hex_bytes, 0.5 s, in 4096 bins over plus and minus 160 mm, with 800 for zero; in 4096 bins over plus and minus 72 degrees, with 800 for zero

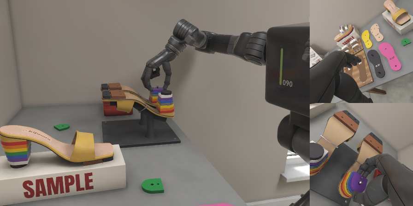R 11 197 926, 0 100 0, -98 0 -22, 38, tips 15 20 124, 24 73 125, 6 73 125, -9 40 58, -21 40 53. L 272 28 382, 0 100 0, 94 0 33, 96, tips 15 12 123, 21 -106 124, 4 -106 125, -13 -107 122, -28 -104 102. Base. Camera 343, 0 27 96, 100 -1 0

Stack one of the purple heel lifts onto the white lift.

69581A647800800800C128008008008008008008008008007F48157F37FA80F7F67FB800801800800800000800800800800800800800800800800800800800800800800800800
